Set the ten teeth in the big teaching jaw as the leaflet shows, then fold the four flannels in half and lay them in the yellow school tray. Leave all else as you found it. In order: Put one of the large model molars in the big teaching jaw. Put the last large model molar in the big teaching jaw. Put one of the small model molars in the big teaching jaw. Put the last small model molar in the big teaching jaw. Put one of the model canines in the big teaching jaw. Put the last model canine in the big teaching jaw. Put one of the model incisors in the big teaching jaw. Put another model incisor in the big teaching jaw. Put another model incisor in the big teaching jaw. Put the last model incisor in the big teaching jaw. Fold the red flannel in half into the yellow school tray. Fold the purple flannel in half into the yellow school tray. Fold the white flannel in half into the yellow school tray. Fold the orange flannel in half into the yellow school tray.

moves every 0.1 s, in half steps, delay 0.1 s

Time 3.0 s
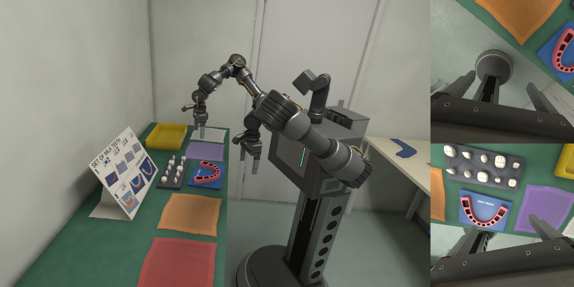C525 R488640576500600500467500594110e534550615 L548640492500600500466500594110e553556432

hold
R500496500 L500496500
R500488500e500488500 L500488500e500488500
R500474500e500474500 L500474500e500474500
R502462499e498460501 L502462499e499462498
R502452499e500452500 L502452499e500452500
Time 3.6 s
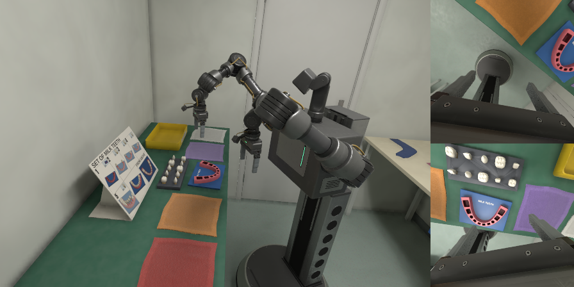C525 R488638576500600500467500594110e534548615 L548638492500600500466500594110e553553432

R502440499e504446499 L502442499e504446499
R500440500e504448499 L500442500e504446499
R500446500e503450500 L500446500e503450500
R500452500e500452500 L500452500e500452500
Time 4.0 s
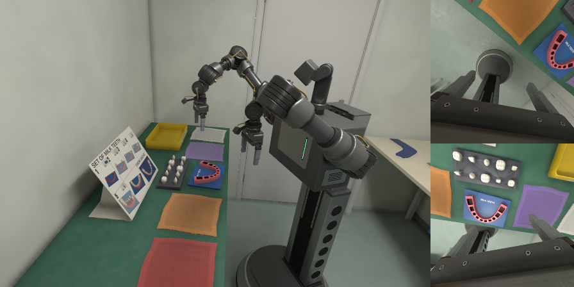C525 R488627576500600500467500594110e535539615 L548628492500600500466500594110e553544432

R500454500e500452500 L500452500e500452500
R500456500e500454500 L500456500e500454500
R500454500e500454500 L502454499e500454500
R502452499e500454500 L502454499e500454500
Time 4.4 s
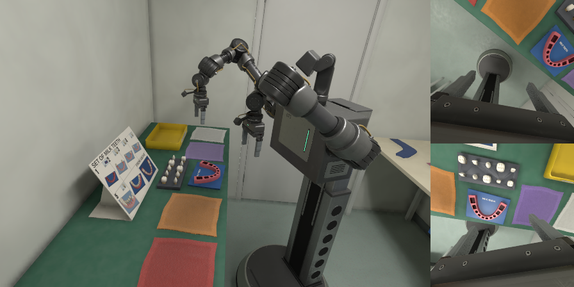C525 R488619576500600500467500594110e535529615 L548618492500600500466500594110e553534432

R502454499e498454501 L500454500e500454500
R502454499e500454500 L500452500e500454500
R500454500e500454500 L500454500e500454500
R500454500e500454500 L500456500e500454500
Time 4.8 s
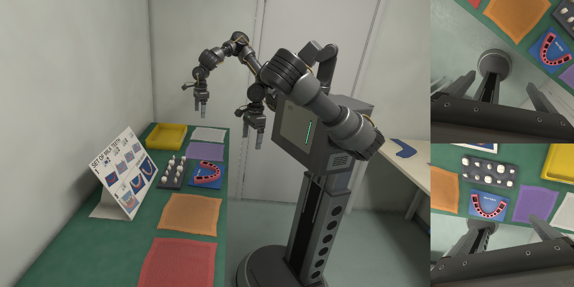C525 R488610576500600500467500594110e535521615 L548610492500600500466500594110e553526432

R500454500e500454500 L502456499e500454500
R500456500e500454500 L502454499e500456500
R500456500e500456500 L500454500e499456498
R500462500e497458503 L500462500e496460501
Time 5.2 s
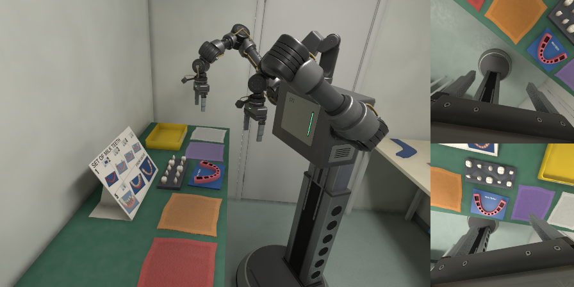C525 R488601576500600500467500594110e535512615 L548601492500600500466500594110e554517432

R500470500e494464502 L500472500e494466502
L500486500
hold
hold
